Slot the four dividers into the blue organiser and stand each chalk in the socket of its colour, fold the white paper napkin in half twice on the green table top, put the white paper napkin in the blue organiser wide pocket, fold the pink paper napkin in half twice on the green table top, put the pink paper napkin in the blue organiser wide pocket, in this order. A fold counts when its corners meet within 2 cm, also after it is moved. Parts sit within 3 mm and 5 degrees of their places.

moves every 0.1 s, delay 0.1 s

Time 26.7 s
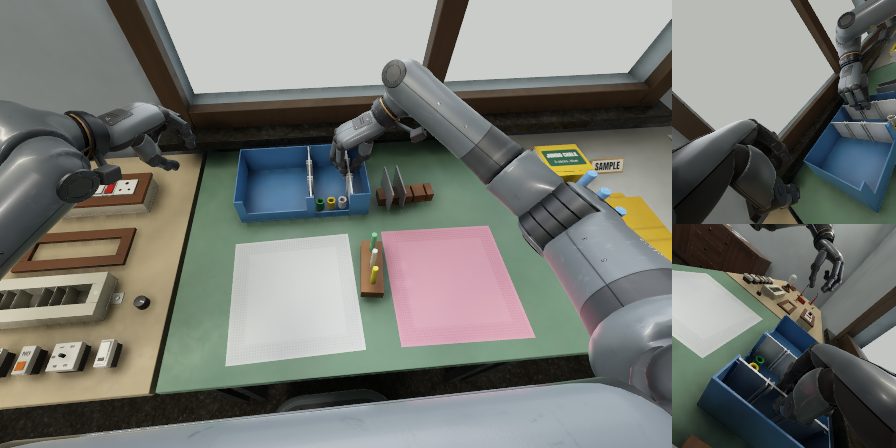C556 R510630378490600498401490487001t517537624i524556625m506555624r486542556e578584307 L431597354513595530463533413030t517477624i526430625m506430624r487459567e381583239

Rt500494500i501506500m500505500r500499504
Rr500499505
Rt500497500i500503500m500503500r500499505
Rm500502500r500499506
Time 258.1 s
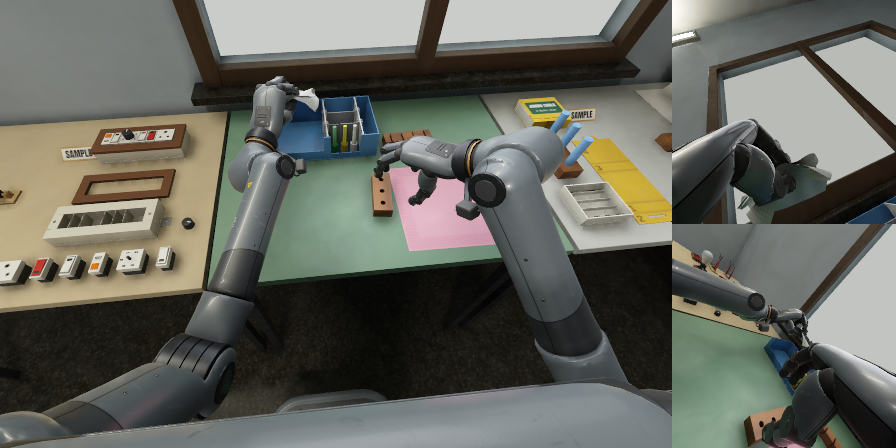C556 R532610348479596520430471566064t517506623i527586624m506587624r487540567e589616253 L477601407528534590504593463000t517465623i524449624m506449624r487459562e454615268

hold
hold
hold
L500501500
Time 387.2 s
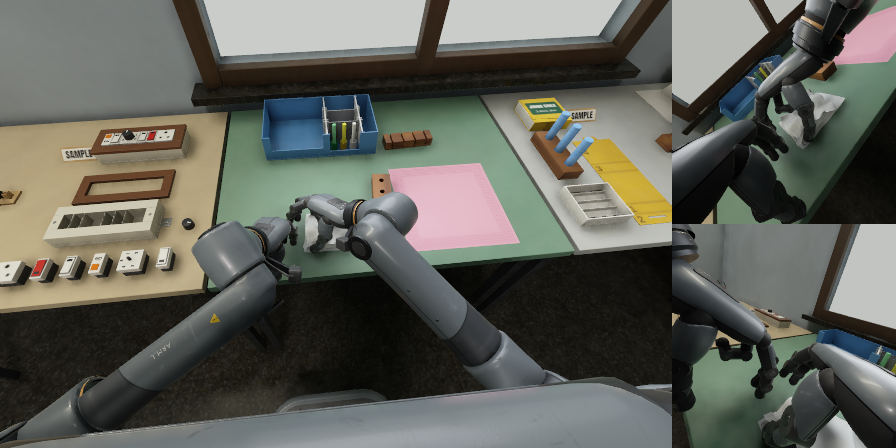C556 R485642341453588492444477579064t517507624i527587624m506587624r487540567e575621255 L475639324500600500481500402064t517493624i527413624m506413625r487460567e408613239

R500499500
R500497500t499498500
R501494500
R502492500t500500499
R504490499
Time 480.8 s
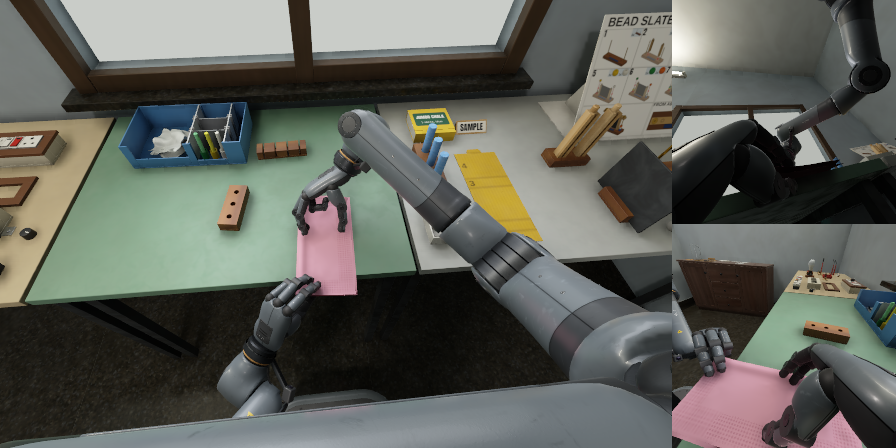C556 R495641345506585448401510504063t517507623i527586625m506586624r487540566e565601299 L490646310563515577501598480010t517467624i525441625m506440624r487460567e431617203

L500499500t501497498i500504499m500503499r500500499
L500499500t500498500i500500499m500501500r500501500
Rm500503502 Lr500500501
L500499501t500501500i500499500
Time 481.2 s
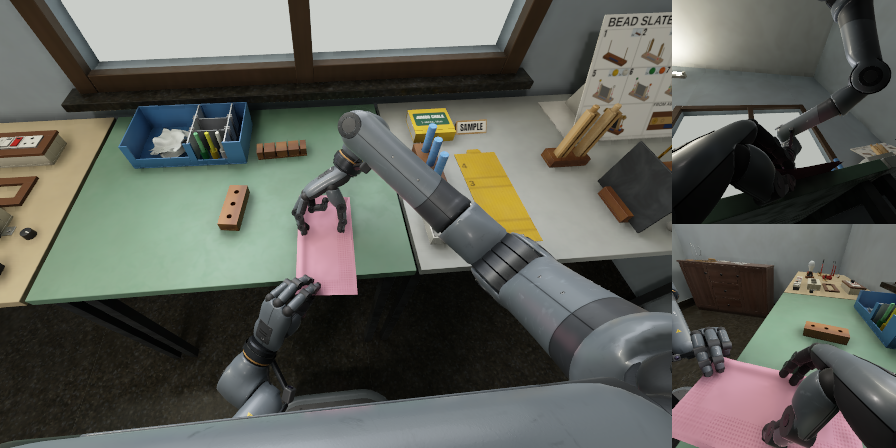C556 R495641345506585448400509504063t517506623i527586625m506585624r487540566e565601299 L490645310563515577501598480005t517464623i524443624m506443624r487460566e431617203

Rm500504502 Lt500497499i500503500m500501499r500499498
Lr500500497
Rm500505502
Lm500501500r500500497
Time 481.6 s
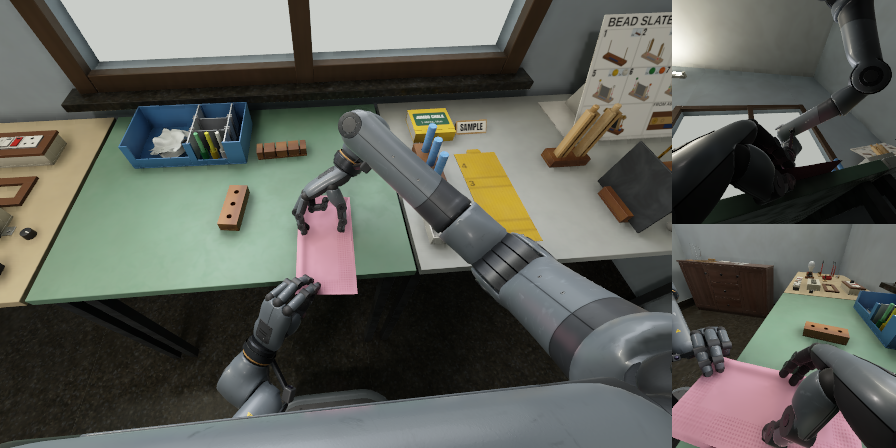C556 R495641345505585448400509504063t517506623i527586625m506585624r487540566e565601299 L490645310563515577501598480001t517462623i524446624m506444623r487460565e431617203

Rm500506502
Rm500506501
Lt500501500
Rm500507501
Li500499500m500499500r500500501
Lm500499501
Rm500507501 Lt500501501r500500502
Lt500499500i500501500m500501500
Rm500508501 Lr500500499
Lt500497499
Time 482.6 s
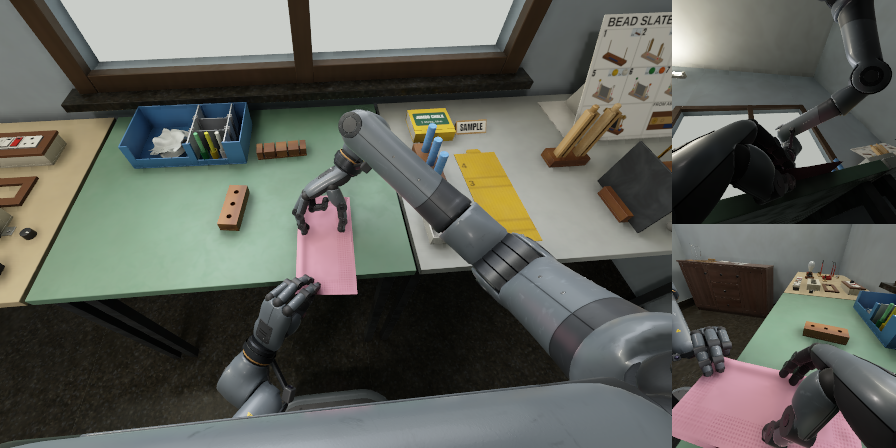C556 R495641345505585448400509504063t517506623i527586625m506586624r487540566e565601299 L490645310563515577501598480001t517463623i524446624m506444624r487459564e431617203

L500499501i500501500r500500498
Lm500501500
Rm500508501 L499494501496500500500
L499488501491500499500r500499499
L499480503487500499500
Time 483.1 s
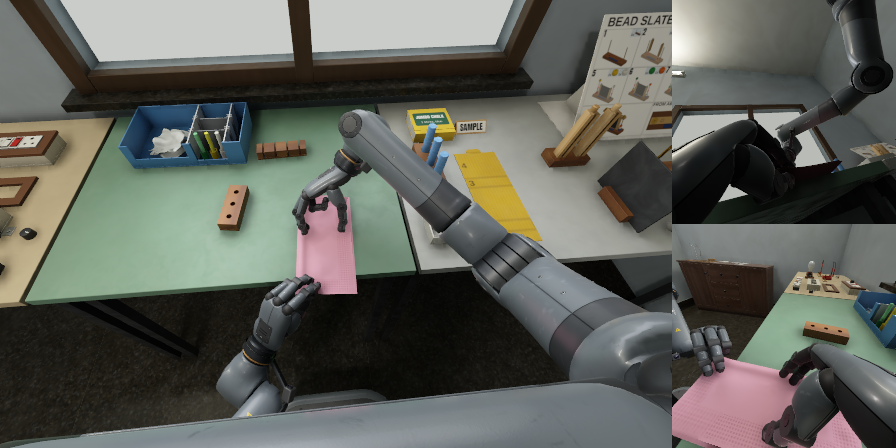C556 R495641345505585448400509504063t517506623i527586625m506586624r487540566e565601299 L490644310563516576501598478000t517462623i524446624m506445624r487459562e430616202

Rm500509501 L499474505483500499500
L500470509481500499500
L499470512480500499500
L499472515479500500500
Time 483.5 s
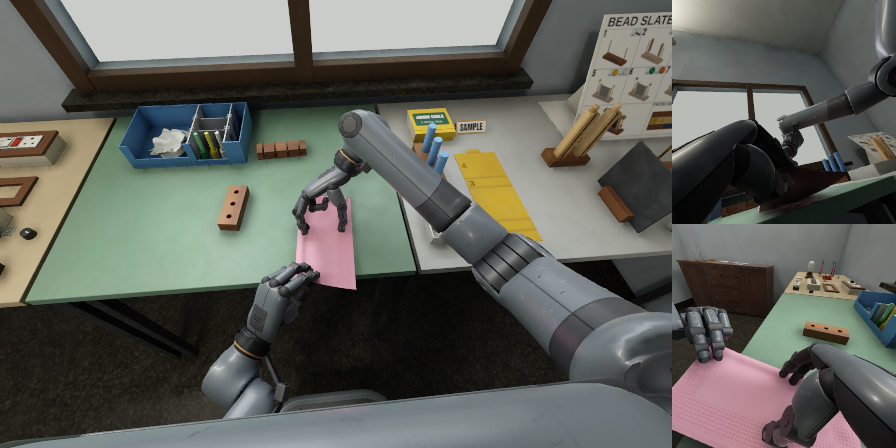C556 R495641346505585448400509504064t517506623i527586625m506586624r487540566e565601299 L490634312563532570503590456000t516462623i524446624m506445624r487458561e429611194

L499474516479500499500
L498477518480500499500
Rm500509502 L498479521480500499500
L499482522480500500500
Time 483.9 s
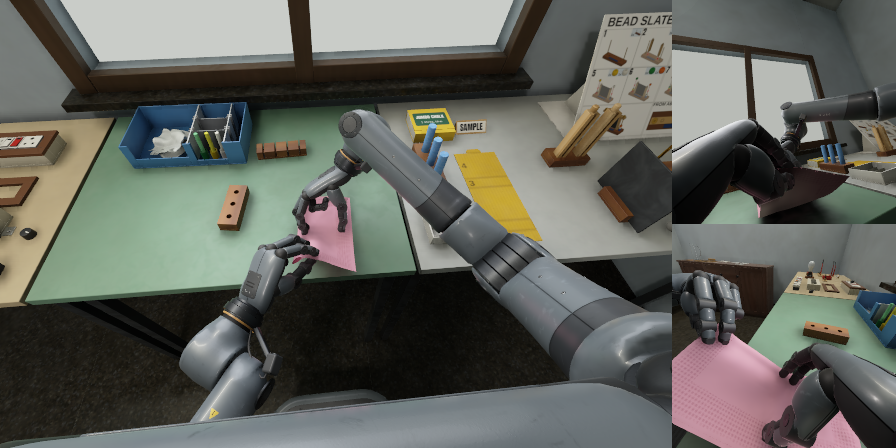C556 R495641346505585448400509504064t517506623i527586625m506587624r487540566e565601299 L490623318564551557503572431000t516461623i524446624m506445624r487458561e428611193

L499484523479500500500
Rm500510501 L499487522479500500500
R500505500 L498490522480500499500i500501500
L498493520482500499500
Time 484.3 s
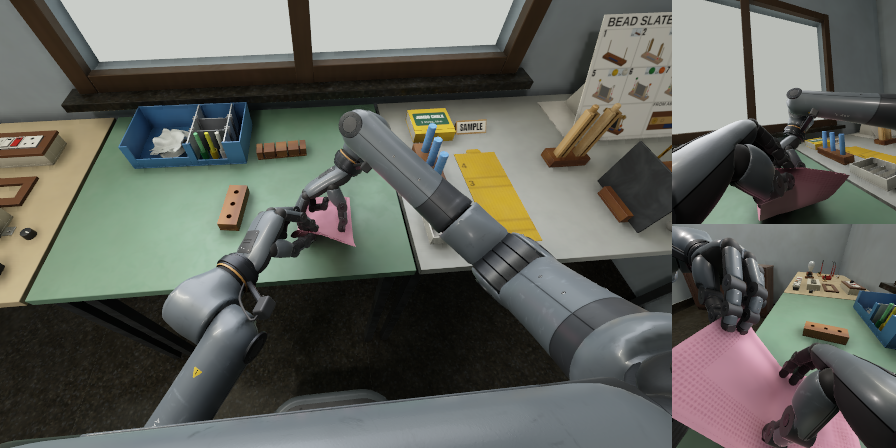C556 R495641346505585448400509504064t517506623i527586625m506587625r487540566e565601299 L490616326565565539503549413000t516461623i524446624m506445624r487458561e426617206

L498494517484500500500
L499496514487500500500
L499498512489499500500
L499499508
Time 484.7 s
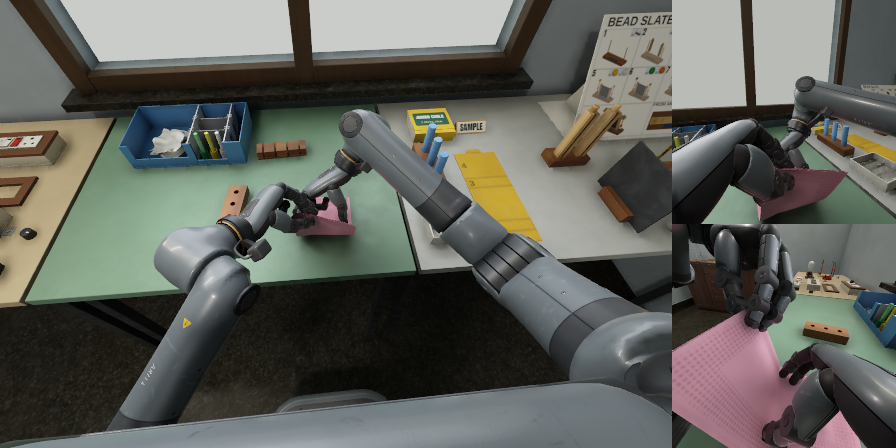C556 R495641346505585448400509504064t517506623i527586625m506587625r487540566e565601299 L489614333566572522503527404000t516461623i524446624m506445624r487458561e425620222

Rm500510501 L499500504498500501500
hold
L499501501500500500500
hold
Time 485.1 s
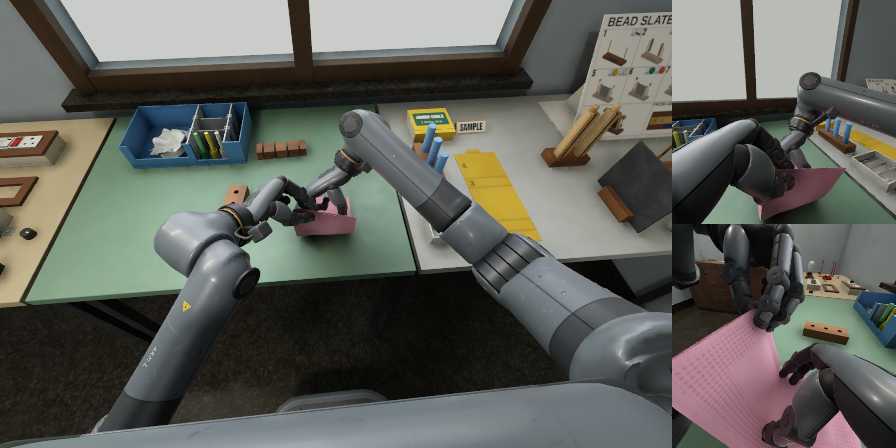C556 R495641346505585448400509504064t517506623i527586625m506587625r487540566e565601299 L489614334565574518504521402000t516461623i524446624m506445624r487458561e425621227

hold
R506495509 L500500502498500500500
R515486517 L500500504496500500500
R530483518m500500499 L500500506495500500500
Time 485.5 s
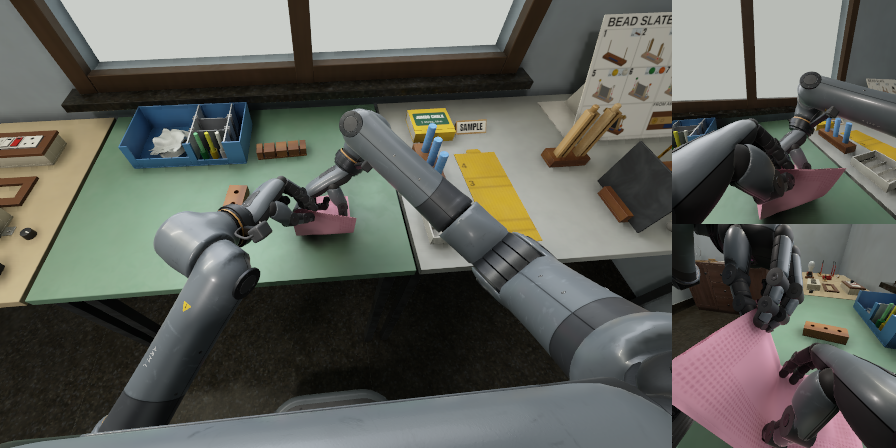C556 R496640347506585448401509504067t517506623i527586625m506593626r487540566e566600299 L489614334565574518504520402000t516461623i524446624m506445624r487458561e425621227

R544485512m500493499 L500500505496500500500
R552487509m500492499 L501499503496500500500
R553487507500501500500 L501500503495500500500
R550488505503506498500m500497500 L500501507493500500500
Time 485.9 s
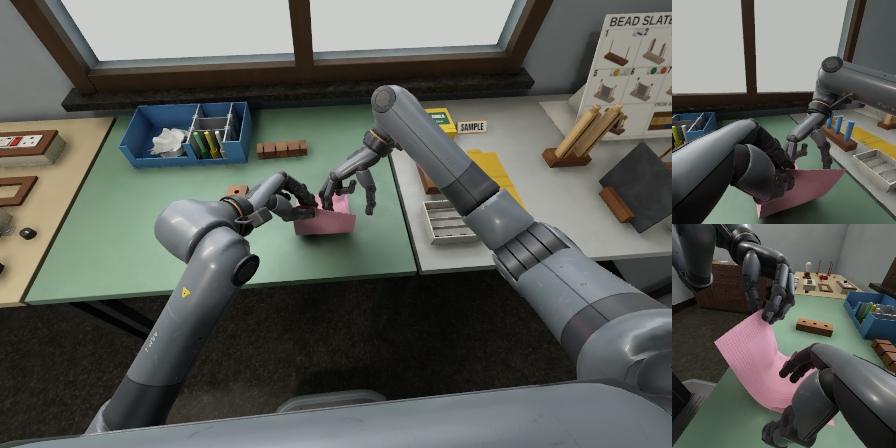C556 R513634352506585448401510505065t517506623i527586625m506590625r487540566e573596300 L489614336565575513504514401000t516461623i524446624m506445624r487458561e425621231

R546488503507511496500 L499502510491500499500
R537489500510516494500 L499502514487500499500
R526489497512520492500 L499503516483500500500
R519490496514521492500 L498504518481500500500
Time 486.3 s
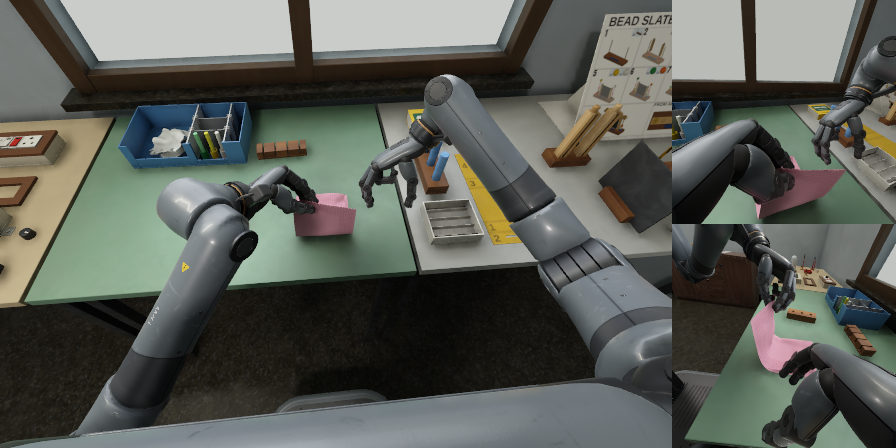C556 R532629354503589455403514521064t517506623i527586625m506587625r487540566e588597292 L489615340566575502504500400000t516461623i524446624m506445624r487458561e426621240

R515491495514521492500 L498506519481500499500
R512492494513521492500 L499507519481500499500
R511493494513521493500 L500508518481500500500
R509494495512518494500 L500510517481500500500
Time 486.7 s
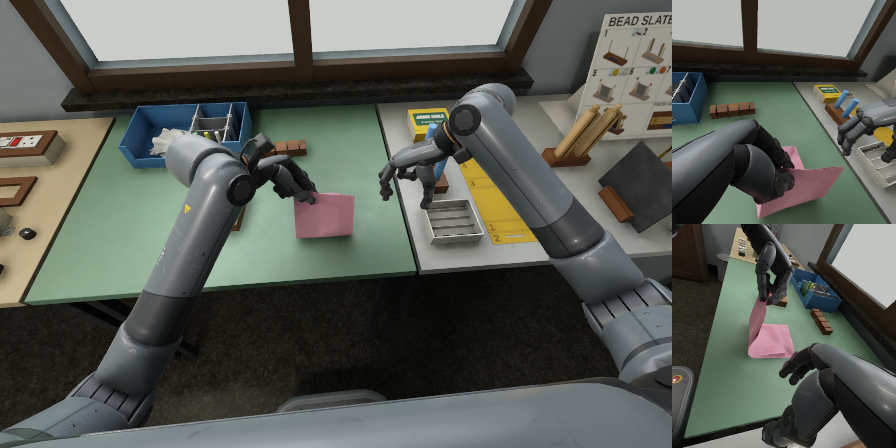C556 R539625353503596474417517553064t517506623i527586625m506587625r487540566e599599279 L489617347567572481503471404000t516461623i524446624m506445624r487458561e428618257

R507494496510515494500 L499512517481500500500
R505495497508512495500 L499513517481500499500
R504497498506509497500 L499513517481500499500
R503499499503505498500 L499513515481500500500
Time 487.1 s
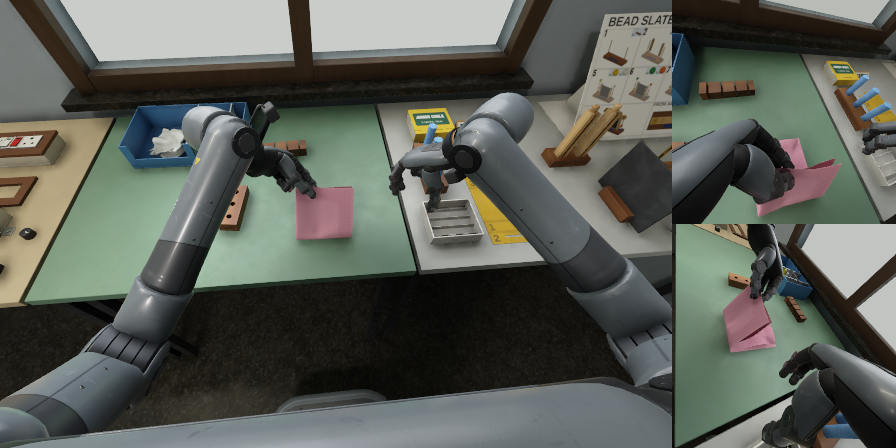C556 R543622352507599488433513573064t517506623i527586625m506587625r487540566e604601271 L488622354567563461503445416000t516461623i524446624m506445624r487458561e431612271

L499512514482500500500e503480528
L500511512484500500500e498479524
L499510510487499500500e500482520
R499500499 L498508507490499500500
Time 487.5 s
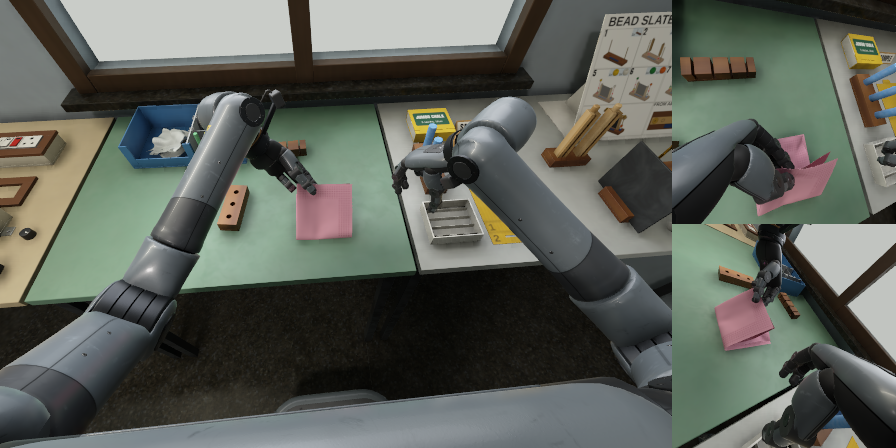C556 R544622352509599491437513577064t517506623i527586625m506587625r487540566e604601269 L488627359568550445502425434000t516461623i524446624m506445624r487458561e432604283

L499507505492500500500
hold
hold
R500500500
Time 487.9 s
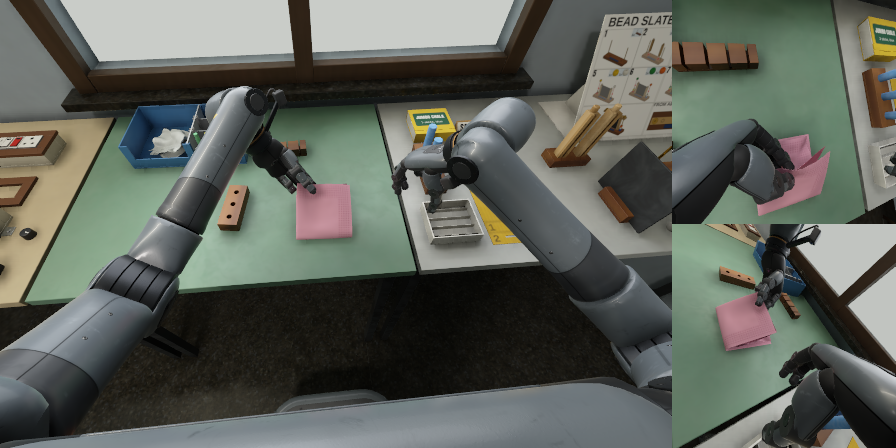C556 R544622351509599491437513576064t517506623i527586625m506587625r487540566e604601269 L488629361568543440502417444000t516461623i524446624m506445624r487458561e434599288

hold
L500500500
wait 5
L500501500t501501500i500499500m500498500
Lt500512502i501487502m500487502r500501502
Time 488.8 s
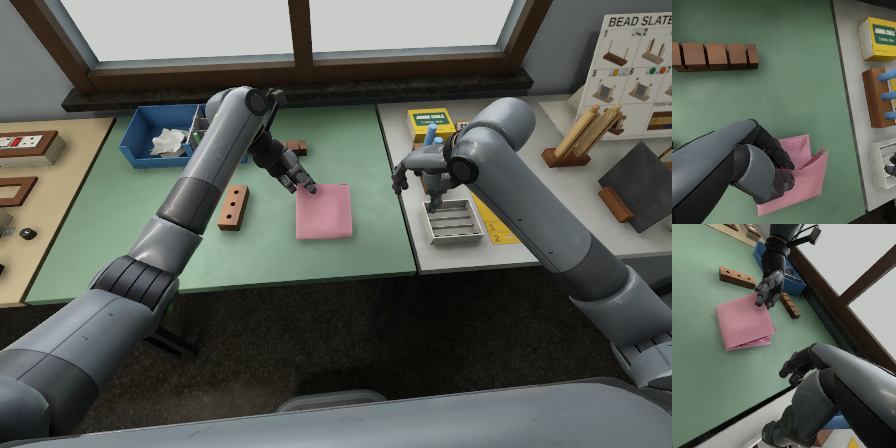C556 R544622351509599491437513576064t517506623i527586625m506587625r487540566e604601269 L488629361568543440502418443000t516461623i524446624m506445624r487458561e434599288

L500501500t500526501i502476501m500474501r500501504
L500501501t500530500i502474500m500472500r500501505
L500502501i502481499m500480499
Li501487499
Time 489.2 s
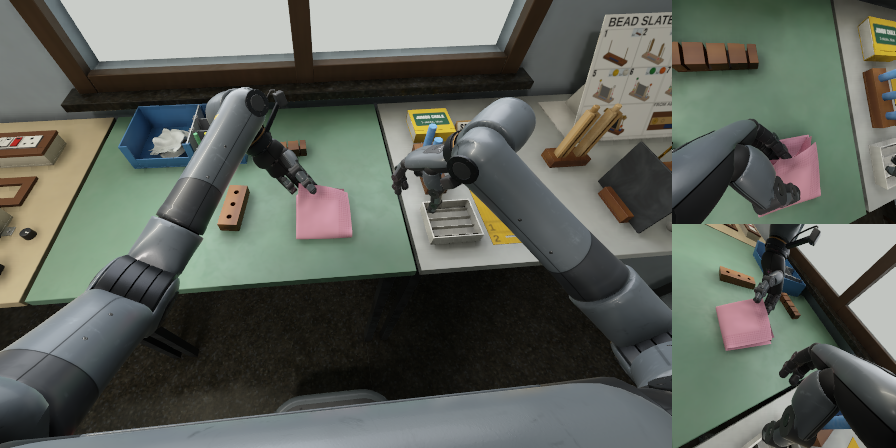C556 R544622351509599491437513576064t517506623i527586625m506587625r487540566e604601269 L488630362568543440502418443042t517482624i526426626m506423625r487460565e434599288

L500501500t500504500
L500501501
L500501501i500499500
L498500502
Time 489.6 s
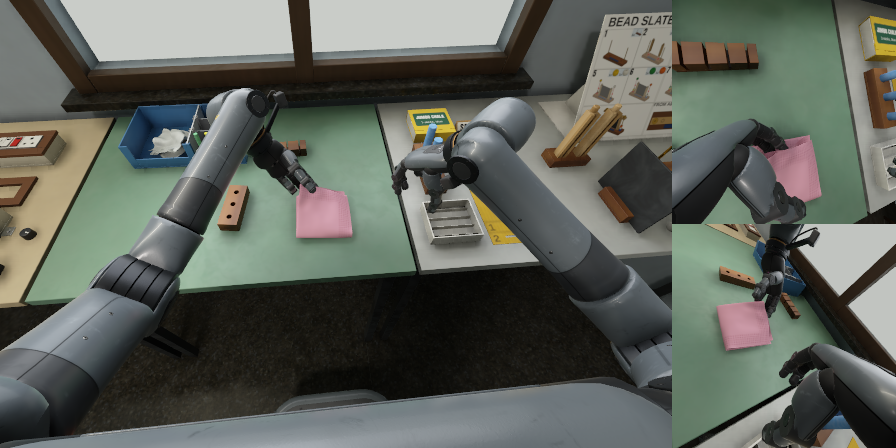C556 R544622351509599491437513576064t517506623i527586625m506587625r487540566e604601269 L488630362568543440502418443064t517494623i527413625m506413625r487460567e434599288

L488492509
L477484516502501500500
L472481511510504503500
R498500500 L471483499519508506500
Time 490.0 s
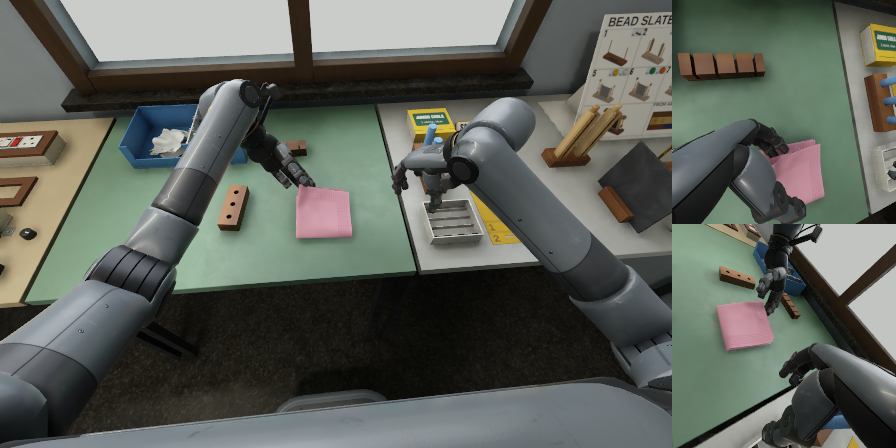C556 R544622351509599491437513576064t517506623i527586625m506587625r487540566e604601269 L483627366567543440502418442064t517494623i527413625m506413625r487460567e433596291

R487499499502499502500 L475486489524510507500
R474499498505499505500e489510500 L479489484525511507500
R463499499507498507500e484514499 L482491482525511507500
R457499499508497507500 L482492482525511507500
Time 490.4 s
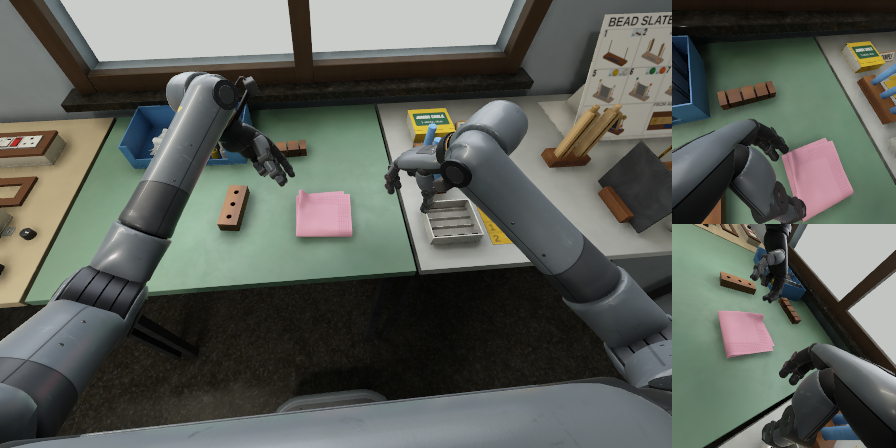C556 R538622352505600494436508576064t517506623i527586625m506587625r487540566e602603269 L472622363554567450499441419064t517494623i527413625m506413625r487460567e423600283

R454499499508497507500 L482493482524511507500
R452499499509497508500 L482493482524511507500
R452499499509497509500 L482493482525511506500
R453499498509497509500 L481494481525511506500
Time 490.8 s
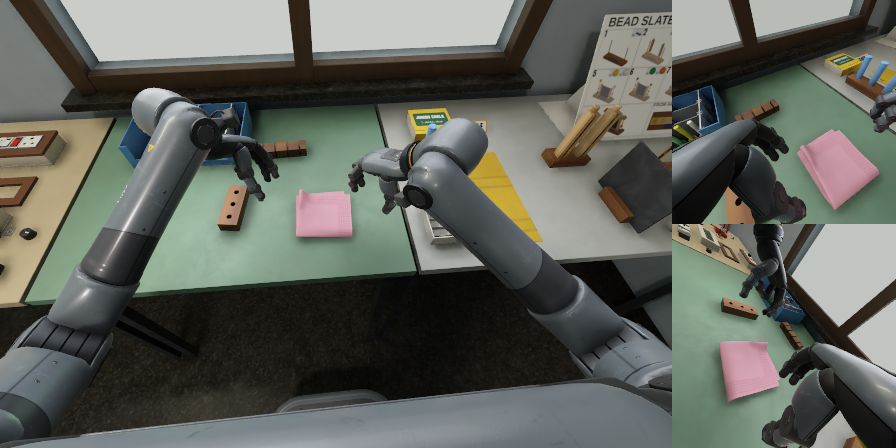C556 R518622352495600506432492573064t517506623i527586625m506587625r487540566e594608270 L464620356539587471489474404064t517494623i527413625m506413625r487460567e413606268

R454500498508497508500 L481495481524511507500
R454500499508497508500 L482495481524511507500
R454500499509497508500 L482495482524511507500
R457500499508497508500 L482496483523510507500
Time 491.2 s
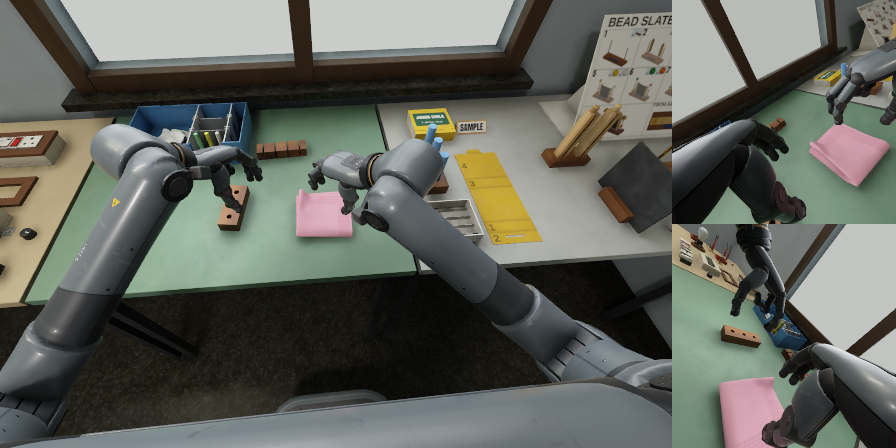C556 R498622351482597517431475568064t517506623i527586625m506587625r487540566e584614270 L456617349528596501474508404064t517494623i527413625m506413625r487460567e405609249

R464504499507497507500 L484497485520508505500
R471509499506498505500 L487498486517507504500
R482514500503499503500 L490499489514506504500
R492516500501499502500 L492499493511505503500
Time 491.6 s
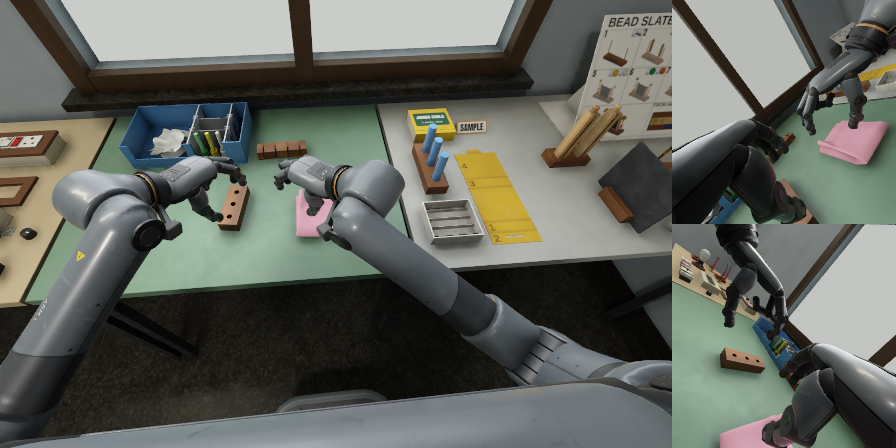C556 R481624351473593526431462562064t517506623i527586625m506587625r487540566e576617269 L449616343521594527460534415064t517494623i527413625m506413625r487460567e401608230

R498511500 L496500497
L499500499501501501500
hold
hold
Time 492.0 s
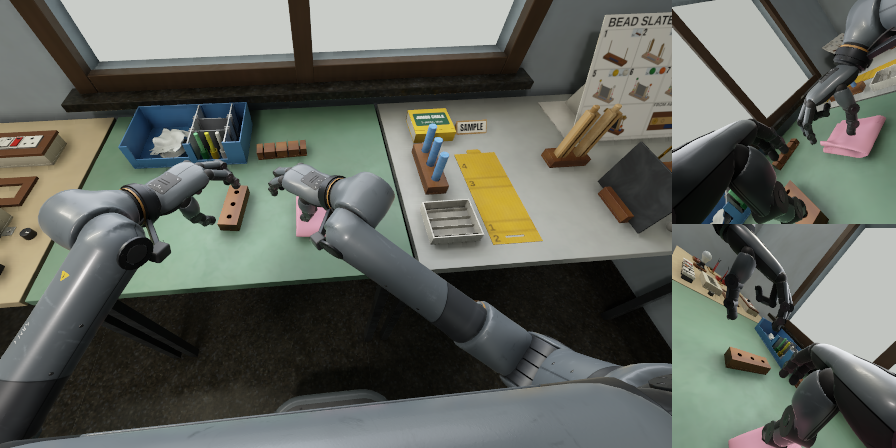C556 R479628351471592527431460561064t517506623i527586625m506587625r487540566e574618268 L447615341520591535455541420064t517494623i527413625m506413625r487460567e400607224

R500506501
R499513503
R499516503
R499516502
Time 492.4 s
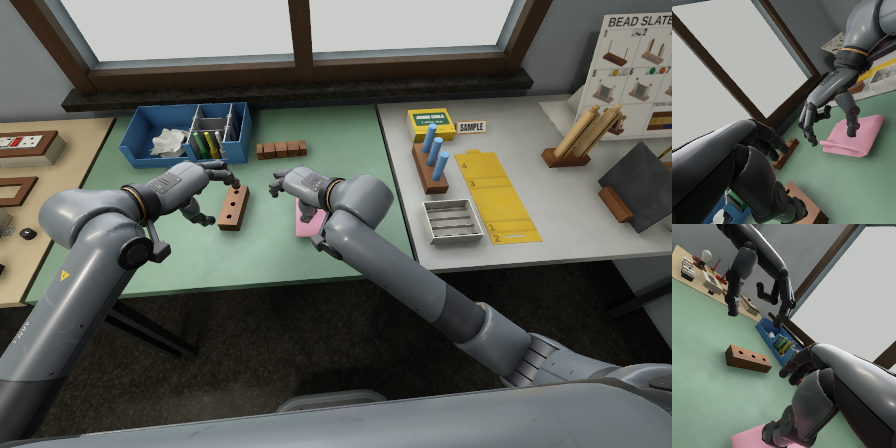C556 R479631352471592527431460561064t517506623i527586625m506587625r487540566e574618267 L447615341520592535455540420064t517494623i527413625m506413625r487460567e400607225

R499515501
R500513500
R500511500
R500508500
